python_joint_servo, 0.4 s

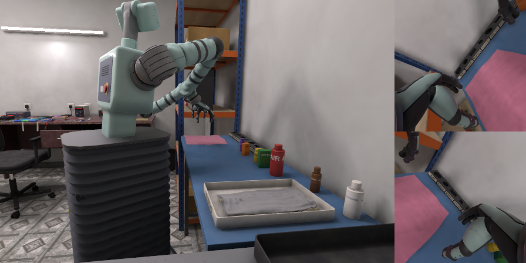R joints 120 20 -111 102 101 -89 162, 461 18 147, 1 -1 -100, 90 -44 1, 61, tips 12 2 105, 18 76 106, 3 77 105. L joints 40 34 -16 108 68 -106 42, 546 193 148, 7 11 -99, -90 44 -1, 62, tips 12 -2 104, 18 -77 106, 3 -77 105. Torso joints 242. Base. Camera -243 -903 308, 57 80 -19, 82 -58 1
right.servo_j([2.090, 0.346, -1.936, 1.778, 1.768, -1.546, 2.827])
right.gripper.move(0.061)
right.move_thumb(0.012, 0.002, 0.105)
right.move_index(0.018, 0.076, 0.106)
right.move_middle(0.003, 0.077, 0.105)
left.servo_j([0.706, 0.586, -0.277, 1.882, 1.190, -1.857, 0.731])
left.gripper.move(0.062)
left.move_thumb(0.012, -0.002, 0.104)
left.move_index(0.018, -0.077, 0.106)
left.move_middle(0.003, -0.077, 0.105)
torso.move(0.242)
base.move(0.000, 0.000, 0.000)

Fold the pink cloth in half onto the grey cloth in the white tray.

right.servo_j([1.998, 0.284, -1.965, 1.663, 1.699, -1.513, 2.809])
right.gripper.move(0.062)
right.move_index(0.018, 0.077, 0.106)
left.servo_j([0.677, 0.558, -0.296, 1.766, 1.083, -1.679, 0.580])
left.move_thumb(0.013, -0.002, 0.104)
left.move_index(0.018, -0.077, 0.105)
